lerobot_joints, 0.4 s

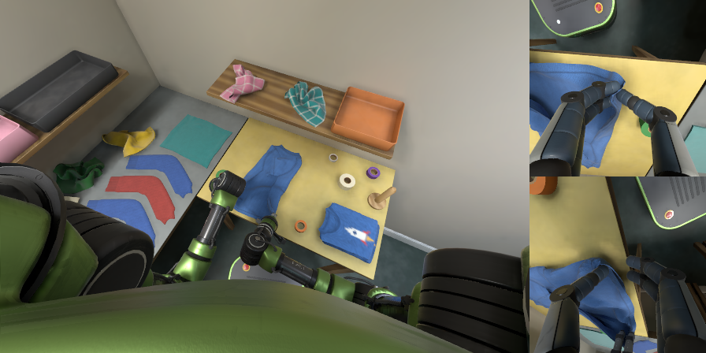R joints -71 -14 106 -55 -92 -79, 298 27 34, 29 3 -96, -85 47 -24, 24, tips 0 -21 146, 12 20 147, -12 20 147. L joints -14 -15 114 -38 -91 -98, 390 210 53, 4 -5 -100, 33 94 -3, 0, tips 0 6 142, 12 -5 143, -12 -8 144. Torso joints 670. Base. Camera 95 9 876, 45 6 -89, 13 -99 0
{"right_j1.pos": -71.1, "right_j2.pos": -14.0, "right_j3.pos": 105.6, "right_j4.pos": -54.5, "right_j5.pos": -92.0, "right_j6.pos": -79.1, "right_grip.pos": 19, "right_thumb_x.pos": 0.0, "right_thumb_y.pos": -21.3, "right_thumb_z.pos": 145.6, "right_index_x.pos": 11.5, "right_index_y.pos": 19.9, "right_index_z.pos": 146.9, "right_middle_x.pos": -11.5, "right_middle_y.pos": 19.7, "right_middle_z.pos": 146.6, "left_j1.pos": -13.7, "left_j2.pos": -14.9, "left_j3.pos": 114.2, "left_j4.pos": -37.8, "left_j5.pos": -91.4, "left_j6.pos": -97.8, "left_grip.pos": 0, "left_thumb_x.pos": 0.0, "left_thumb_y.pos": 6.4, "left_thumb_z.pos": 141.8, "left_index_x.pos": 11.5, "left_index_y.pos": -5.2, "left_index_z.pos": 143.4, "left_middle_x.pos": -11.5, "left_middle_y.pos": -8.3, "left_middle_z.pos": 144.5, "t1.pos": 670.2, "forward.pos": 0.0, "left.pos": 0.0, "turn_left.pos": 0.0}

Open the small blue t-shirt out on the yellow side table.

{"right_j1.pos": -71.0, "right_j2.pos": -20.9, "right_j3.pos": 114.8, "right_j4.pos": -53.3, "right_j5.pos": -90.1, "right_j6.pos": -76.8, "right_grip.pos": 23, "right_thumb_x.pos": 0.0, "right_thumb_y.pos": -23.2, "right_thumb_z.pos": 145.6, "right_index_x.pos": 11.5, "right_index_y.pos": 22.1, "right_index_z.pos": 146.9, "right_middle_x.pos": -11.5, "right_middle_y.pos": 23.1, "right_middle_z.pos": 146.7, "left_j1.pos": -23.4, "left_j2.pos": -15.2, "left_j3.pos": 114.9, "left_j4.pos": -42.8, "left_j5.pos": -96.9, "left_j6.pos": -90.7, "left_grip.pos": 0, "left_thumb_x.pos": 0.0, "left_thumb_y.pos": -8.4, "left_thumb_z.pos": 133.9, "left_index_x.pos": 11.5, "left_index_y.pos": 4.6, "left_index_z.pos": 138.5, "left_middle_x.pos": -11.5, "left_middle_y.pos": 4.7, "left_middle_z.pos": 138.5, "t1.pos": 670.2, "forward.pos": -0.1, "left.pos": -0.2, "turn_left.pos": 0.0}
